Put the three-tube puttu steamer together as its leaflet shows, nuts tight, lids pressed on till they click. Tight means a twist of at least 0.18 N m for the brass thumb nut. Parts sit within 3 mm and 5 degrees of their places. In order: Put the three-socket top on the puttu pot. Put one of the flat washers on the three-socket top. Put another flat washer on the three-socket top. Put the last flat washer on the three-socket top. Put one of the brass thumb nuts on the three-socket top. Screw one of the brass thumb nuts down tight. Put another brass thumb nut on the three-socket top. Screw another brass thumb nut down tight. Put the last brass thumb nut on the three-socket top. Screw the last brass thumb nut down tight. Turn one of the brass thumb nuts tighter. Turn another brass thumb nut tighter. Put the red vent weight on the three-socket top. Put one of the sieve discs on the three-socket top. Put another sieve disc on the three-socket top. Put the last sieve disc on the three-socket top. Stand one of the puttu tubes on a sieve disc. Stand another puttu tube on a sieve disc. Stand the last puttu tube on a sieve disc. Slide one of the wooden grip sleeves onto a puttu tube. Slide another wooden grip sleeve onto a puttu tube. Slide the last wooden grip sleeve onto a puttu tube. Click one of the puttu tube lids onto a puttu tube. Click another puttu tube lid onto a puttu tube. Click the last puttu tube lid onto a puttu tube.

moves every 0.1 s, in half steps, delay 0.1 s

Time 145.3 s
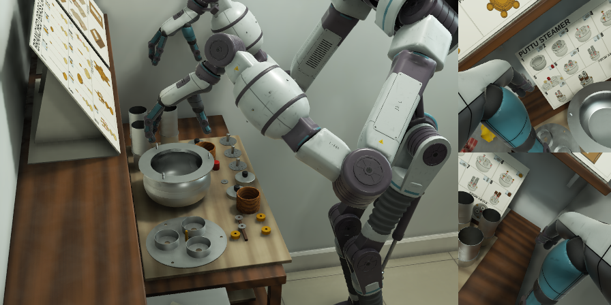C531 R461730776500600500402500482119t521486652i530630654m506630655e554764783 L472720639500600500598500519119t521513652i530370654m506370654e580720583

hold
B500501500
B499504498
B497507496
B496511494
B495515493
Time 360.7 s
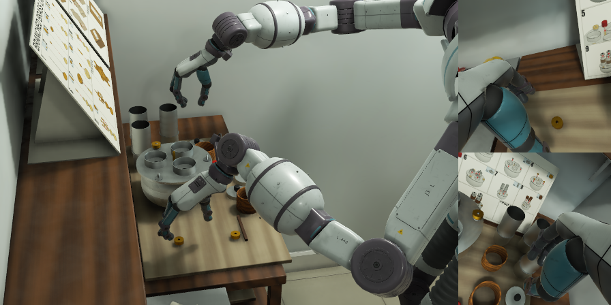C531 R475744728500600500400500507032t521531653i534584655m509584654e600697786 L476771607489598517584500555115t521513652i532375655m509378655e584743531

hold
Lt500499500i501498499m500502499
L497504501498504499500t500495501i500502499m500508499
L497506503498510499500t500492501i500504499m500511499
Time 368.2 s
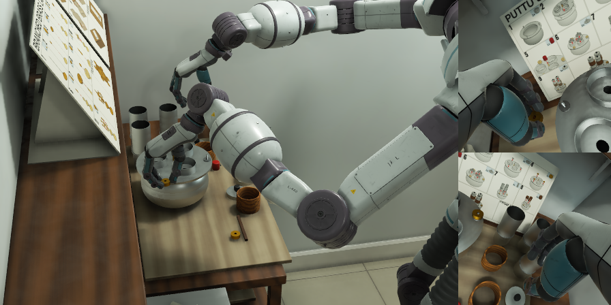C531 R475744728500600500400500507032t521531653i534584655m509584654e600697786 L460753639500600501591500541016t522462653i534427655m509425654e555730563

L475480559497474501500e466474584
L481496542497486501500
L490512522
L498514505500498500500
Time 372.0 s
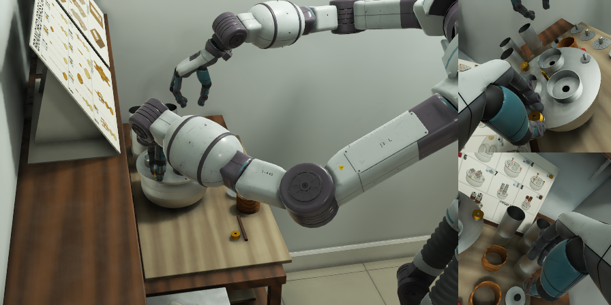C531 R475744728500600500400500507032t521531653i534584655m509584654e600697786 L456756648500600500520500402016t522462653i534426655m509424655e546712554

L500482496500464500500i500499500m500499500
L500476496500444500500t500501500i500499500m500499500
L502480495502454501500t500503500i499497500m500497500
Li499496500m500496500
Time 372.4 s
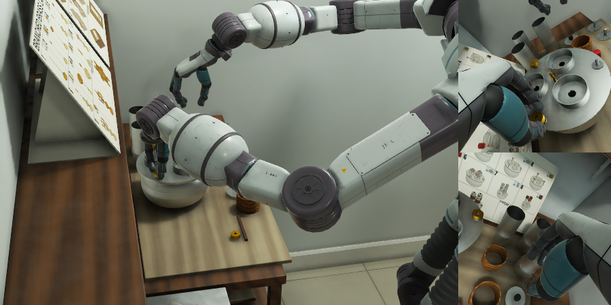C531 R475744728500600500400500507032t521531653i534584655m509584654e600697786 L456753647500600500545500411019t522463653i534424655m509422655e549713548

L500502500i500495500
Lm500498500
hold
hold
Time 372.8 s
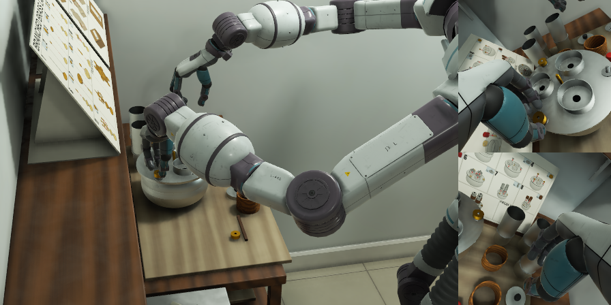C531 R475744728500600500400500507032t521531653i534584655m509584654e600697786 L456753647500600501548501412026t522465653i534419655m509419655e549713547

hold
L503502499
L501502498
hold
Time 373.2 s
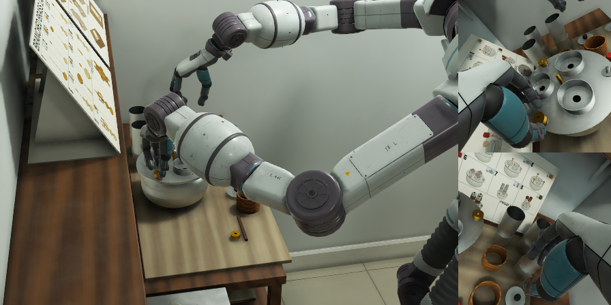C531 R475744728500600500400500507032t521531653i534584655m509584654e600697786 L456753647499600501548501412026t522465653i534418655m509418655e549713547

hold
hold
hold
L503500503498464499500t500497501i500505500m500504500e519540511
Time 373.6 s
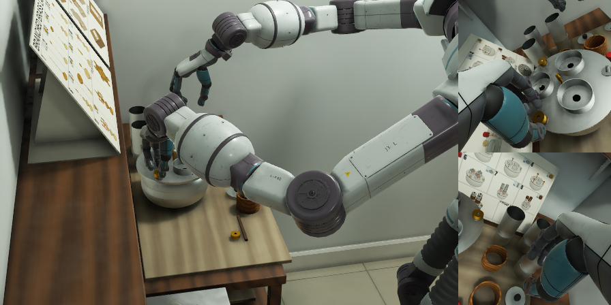C531 R475744728500600500400500507032t521531653i534584655m509584654e600697786 L456753647500600501548501412026t522465653i534418655m509418655e549713547

L503502503498428499500t500496501i500507500m500505500e536572523
L505504502500406500500t500495500i500507500m500505500
L501498503499404502500i500502499
L501498503497400501500t500492497i499504498m500504498
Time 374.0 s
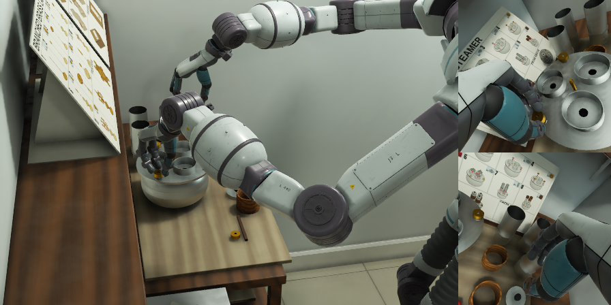C531 R475744728500600500400500507032t521531653i534584655m509584654e600697786 L456752647501600501587500452015t522461653i534426655m509423655e555725552

L502502505497394501500t501483495i498508497m499508497
L500504504497386503500t502477492i498512496m499511495
L500504509497382503500t499505502i501498501m500500501
L501510507496404500500t499506502i501497501m501498501
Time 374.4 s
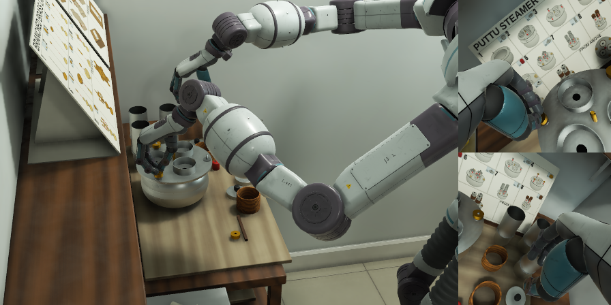C531 R475744728500600500400500507032t521531653i534584655m509584654e600697786 L456753648500600502597499526000t522447649i533432653m508432651e555731569

L501512503496486500500t499509503i501496501m501496502e498500519
L501514498495570502500t500505502i501496502m500498502e507492426
L501514489497614501500i501495503
L501514489500620500500i501493503m500497502
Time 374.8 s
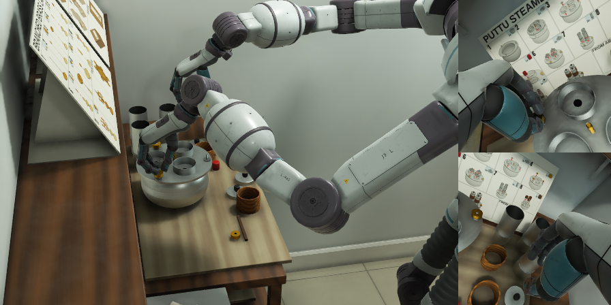C531 R476744728500600500400500507032t521531653i534584655m509584654e600697786 L457753648499600500600501502006t521457653i533431653m509429654e555729563

L500516491501610498500i501493502m500497501
L497518497501600498500i501494502
L498516499502594496500i501494502
L497514497502592496500m501498501
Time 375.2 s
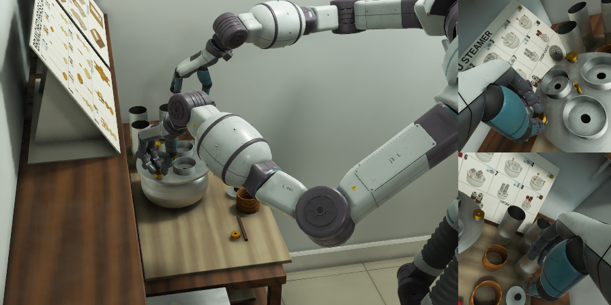C531 R476744728500600500400500507032t521531653i534584655m509584654e600697786 L456753647499600500576501435009t522457653i533429654m509427654e554723550

L497512497502590496500
L498508499501568498500i502492502
L500506500499508497500m500499500e500506509
L503502503499448497500
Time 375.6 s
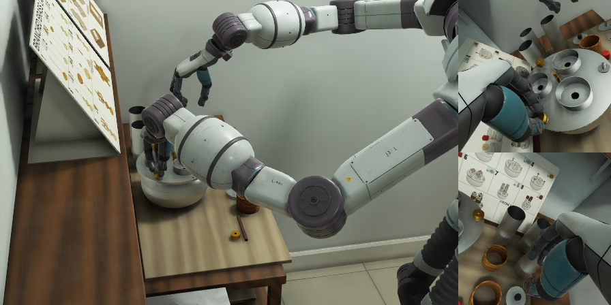C531 R475744728500600500400500507032t521531653i534584655m509584654e600697786 L456753646499600500545501411010t522457653i534427654m510426655e551719552

R500498500 L505500504499416497500i501493502
L503500503500408500500i501494502m500501500
L501500503499406502500i499503499
L502500505499400502500i499505499
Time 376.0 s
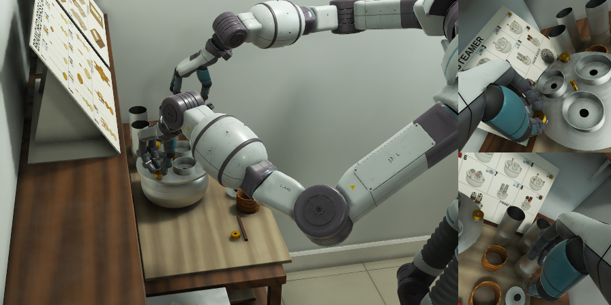C531 R475743728500600500400500507032t521531653i534584655m509584654e600697786 L456753647501600501588500452013t522457653i534422656m509426655e555725552

L501500507497390501500i499505499
L501502507497382501500
L501508507496376500500
L502514505495418502500
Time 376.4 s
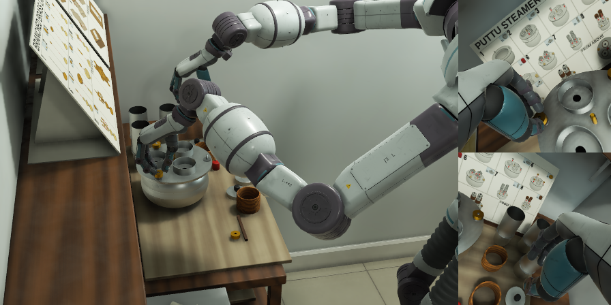C531 R475744728500600500400500507032t521531653i534584655m509584654e600697786 L456753648501600503596499529010t522457653i533427655m509426654e555732570

L501514503495508502500e502498492
L501516494496586500500e508490409
L502514490498618499500e510482386
L502512492501618498500m500496503e508476400
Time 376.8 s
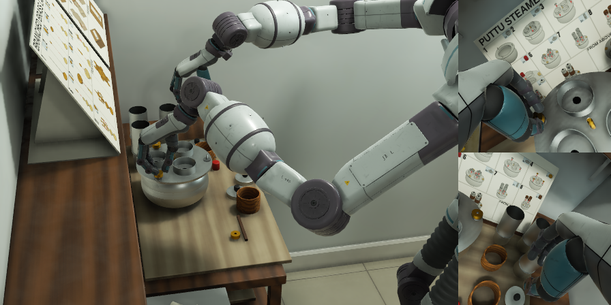C531 R476744728500600500400500507032t521531653i534584655m509584654e600697786 L457754648500600499600500495008t522457653i534426655m509431652e555730562

L499510493503606499500i500500499m500494503
L497512497503598499500m500493504
L495510496503592497500i500502499m500492504
L496506494503590497500m500491505
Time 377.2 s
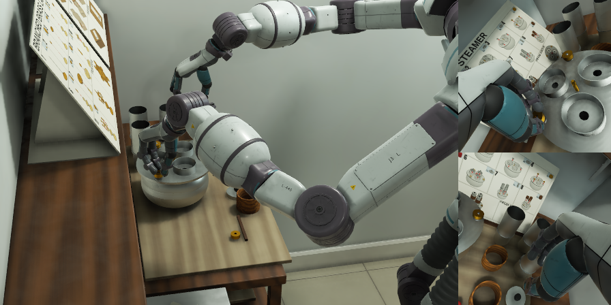C531 R476744728500600500400500507032t521531653i534584655m509584654e600697786 L457754647499600499573500432008t522457653i534426654m508432652e554723551

L495504496503590497500m501490506e471458506
L496502498503554499500m501489505
L497500501501488498500m501489505e503504497
L502500501501434498500m501491503
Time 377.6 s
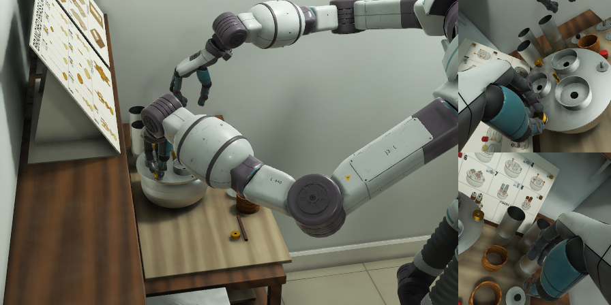C531 R475744728500600500400500507032t521531653i534584655m509584654e600697786 L456753647499600500548500412010t522457653i534427654m509427655e551718551

L504498502501412498500
L502500501500408500500
L500502504499408502500m500498501
L502504505499400502500i500499500m499505498
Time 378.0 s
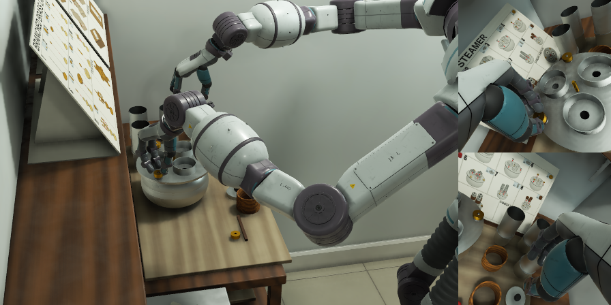C531 R475744728500600500400500507032t521531653i534584655m509584654e600697786 L457753647501600501590500456013t522457653i534427654m510420657e555724551

L501500507497390501500m499507497
L501504507497382501500
L498508508496376500500e485514625
L501512507495402502500
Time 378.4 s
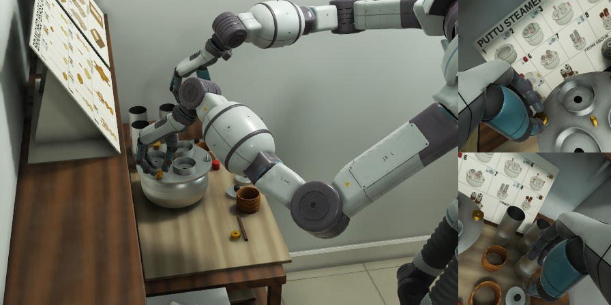C531 R475743728500600500400500507032t521531653i534584655m509584654e600697786 L456753648500600502594499533010t522457653i534426654m509427654e554730570

L502508505493450501500
L502508501496486500500
Lm501500501
hold
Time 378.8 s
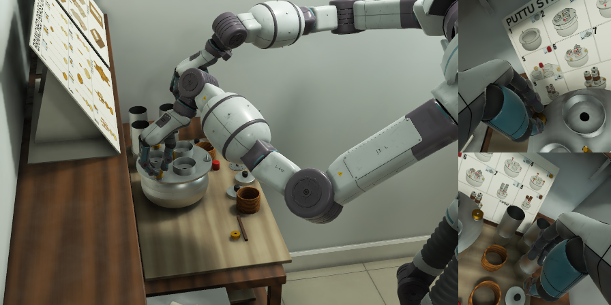C531 R475744728500600500400500507032t521531653i534584655m509584654e600697786 L456753648499600501585500553010t522457653i534426654m509427654e553730578

hold
L503510499498550499500
L502514496499598497500e518498394
L502514490501622498500e518488374
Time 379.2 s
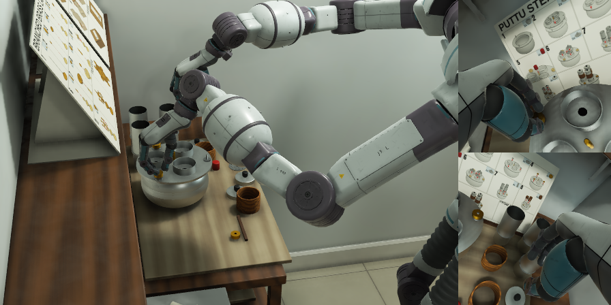C531 R476744729500600500400500507032t521531653i534584655m509584654e600697786 L456754648500600499597501524008t522457653i534426654m509430652e554730568

L502510492503620497500m500496503e513478389
L499510493504612500500i500501500m500494504e507474413
L497510497505600498500m500492504
L497510497503594497500m500491505
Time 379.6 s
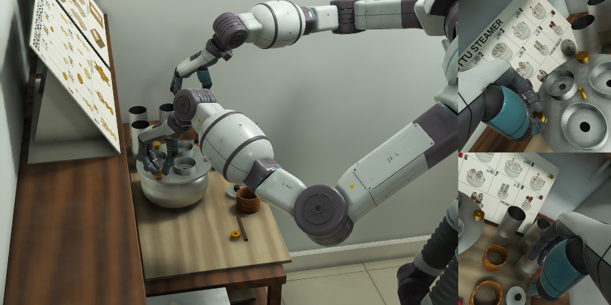C531 R476744728500600500400500507032t521531653i534584655m509584654e600697786 L457754647499600499587500450008t522457653i534426654m509432652e554724551

L497506497503592497500i500501500m500490505
L497504497503590497500m501489505
L496502498503572497500m501488505
L497500503503512499500m501489505e504518520
